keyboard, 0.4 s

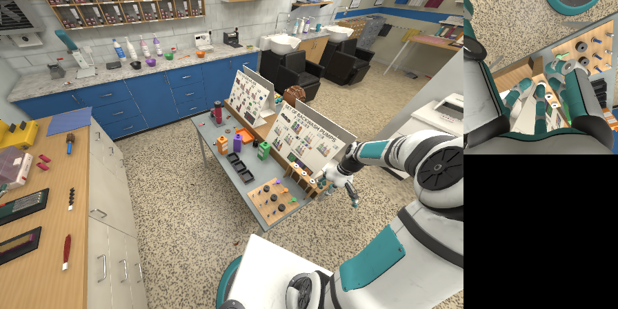R 453 663 350, 0 100 0, -64 0 77, 93, tips 0 -119 127, 25 -8 147, 14 18 147, -14 18 146, -25 -8 147. Base. Head 25 50. Camera 903, 0 77 64, 100 0 0

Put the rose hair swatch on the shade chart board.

> d6 f1 B -6 21 0.0
